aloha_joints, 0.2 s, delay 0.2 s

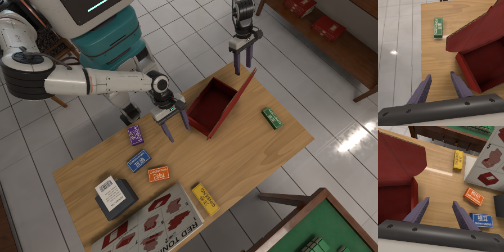R joints 105 9 -127 90 -105 58 93, 566 -70 886, 44 -11 -89, -10 -99 7, 76. L joints 101 63 -121 96 -97 50 30, 547 374 885, 36 -5 -93, -11 -99 1, 61. Torso joints 387. Base. Camera 754 -192 1600, -24 23 -94, 70 71 -1
[1.768, 1.105, -2.103, 1.671, -1.699, 0.878, 0.521, 0.48, 1.825, 0.164, -2.221, 1.576, -1.834, 1.012, 1.627, 0.59, 0.387, 0.000, 0.000, 0.000]

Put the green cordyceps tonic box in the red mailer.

[1.621, 0.915, -1.987, 1.151, -1.332, 0.869, -0.124, 0.48, 1.789, 0.338, -2.210, 1.757, -2.054, 1.224, 1.901, 0.59, 0.388, 0.000, 0.000, 0.000]
